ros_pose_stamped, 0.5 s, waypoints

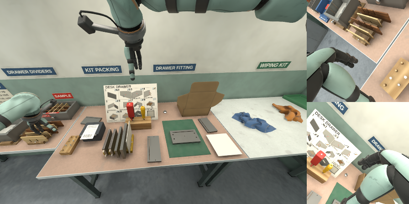R 462 77 510, 0 0 -100, 100 0 0, 81, tips 13 -10 103, 18 89 104, 3 90 105. L 449 568 195, -3 -25 -97, -7 -97 25, 81, tips 13 10 103, 18 -89 104, 3 -90 105. Base. Camera 126 6 630, 81 3 -59, 3 -100 0
right_pose: {position: {x: 0.4619, y: 0.0774, z: 0.5101}, orientation: {x: 0.707, y: 0.707, z: -0.001, w: 0.001}}
right_gripper: {position: 0.0806}
right_thumb: {thumb_x: 0.0126, thumb_y: -0.0103, thumb_z: 0.1033}
right_index: {index_x: 0.0178, index_y: 0.0890, index_z: 0.1043}
right_middle: {middle_x: 0.0034, middle_y: 0.0896, middle_z: 0.1053}
left_pose: {position: {x: 0.4489, y: 0.5677, z: 0.1945}, orientation: {x: 0.991, y: -0.035, z: -0.008, w: 0.127}}
left_gripper: {position: 0.0806}
left_thumb: {thumb_x: 0.0127, thumb_y: 0.0103, thumb_z: 0.1033}
left_index: {index_x: 0.0178, index_y: -0.0890, index_z: 0.1043}
left_middle: {middle_x: 0.0035, middle_y: -0.0895, middle_z: 0.1052}
base: {forward: 0.0000, left: 0.0000, turn_left: 0.000}

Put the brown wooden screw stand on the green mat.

right_pose: {position: {x: 0.4610, y: 0.0773, z: 0.5103}, orientation: {x: 0.707, y: 0.707, z: -0.001, w: 0.001}}
left_pose: {position: {x: 0.4824, y: 0.5554, z: 0.1468}, orientation: {x: 0.999, y: 0.046, z: -0.002, w: 0.000}}
